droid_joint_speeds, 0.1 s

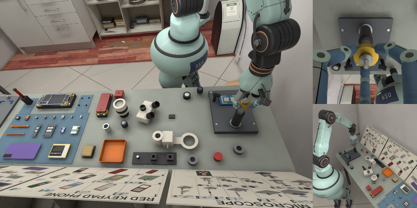R joints 24 25 105 3 45 140, 438 -197 994, 0 0 -100, -97 -24 0, 35, tips 0 -23 146, 22 13 146, -24 14 146. Torso joints 311. Base. Camera 549 -637 1514, -52 34 -79, 67 73 -13

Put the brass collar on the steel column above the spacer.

[-0.01, 0.23, 0.06, 0.01, -0.28, -0.01, 0.86, 0.000, 0.000, 0.000, 0.000, 0.000, 0.000, 0.000, 0.000, 0.000, 0.000, 0.000, 0.000, 0.00]
